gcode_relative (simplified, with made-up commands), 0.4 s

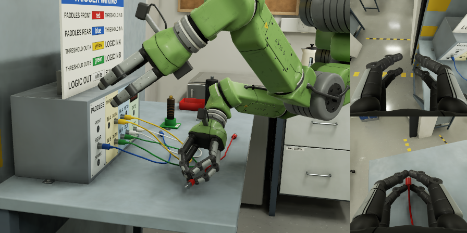R 389 230 928, 20 74 -64, 97 -25 1, 0, tips 18 -6 146, 18 6 146, -18 9 146, -18 -10 146. L 493 470 1164, 79 -1 -62, 0 -100 1, 26, tips 18 21 147, 18 -21 147, -18 -21 147, -18 21 147. Base. Camera 239 1187 1300, 20 -95 -23, -98 -21 3

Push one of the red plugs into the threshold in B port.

T1 G91 G1 X41.6 Y-18.5 Z11.2 A-0.5 B-2.5 C-14.6 S0.6
T2 G91 G1 X0.0 Y0.0 Z0.0 A0.0 B0.0 C0.0 S25.4
